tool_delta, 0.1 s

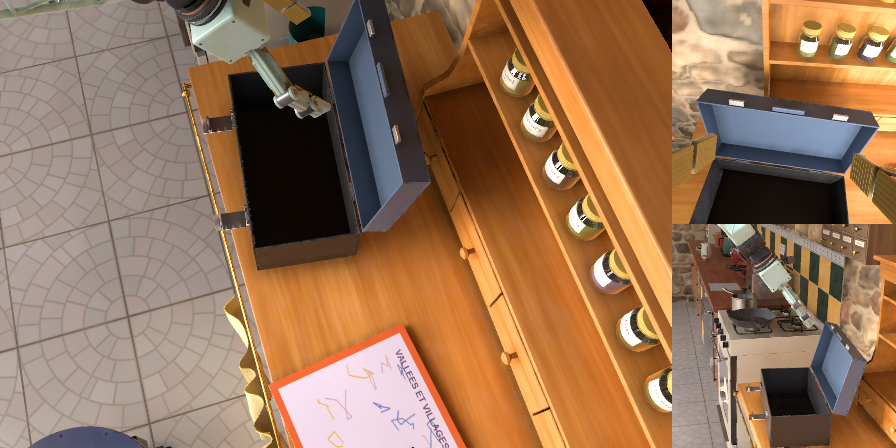R -2 951 679, 60 79 12, 19 1 -98, 172. Camera 1358, 4 92 38, 100 -4 0

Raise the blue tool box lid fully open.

R481500475499498500504
